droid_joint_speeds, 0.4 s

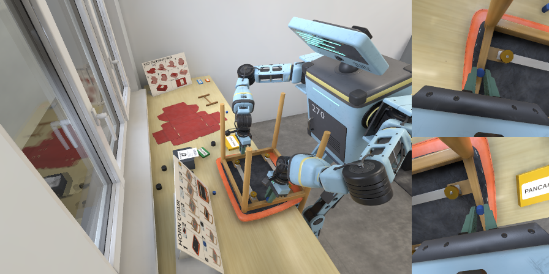R joints 103 35 -111 105 79 -69 74, 437 -160 93, 0 -1 -100, -1 -100 1, 17. L joints 112 36 -126 117 58 -58 94, 435 171 88, 27 -1 -96, 0 -100 1, 17. Torso joints 472. Base. Camera 807 708 945, -15 -77 -62, -97 24 -6

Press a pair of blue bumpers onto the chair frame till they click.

[-0.02, -0.01, -0.01, -0.02, -0.02, 0.02, 0.00, 1.00, 0.00, 0.00, 0.00, 0.00, 0.00, 0.00, 0.00, 1.00, 0.000, 0.000, 0.000, 0.000]
